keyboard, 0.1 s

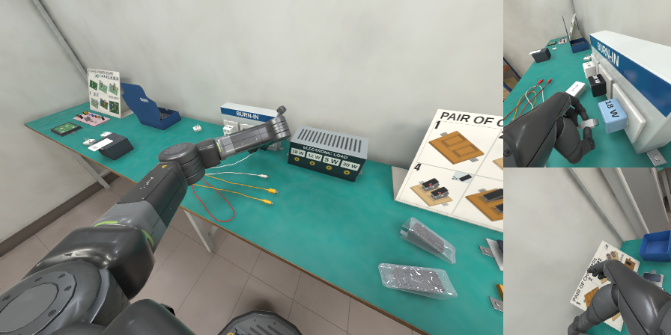R 484 75 204, 1 24 97, 98 19 -6, 96, tips 15 -12 123, 21 106 124, 4 106 125, -13 107 122, -28 104 102. L 4 447 607, 14 90 41, 92 4 -39, 4, tips 16 -33 106, 19 -59 109, 6 -45 63, -10 -43 56, -22 -42 51. Base. Head 28 37. Camera 506, -4 68 73, 100 6 0

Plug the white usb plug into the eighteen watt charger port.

L> x4
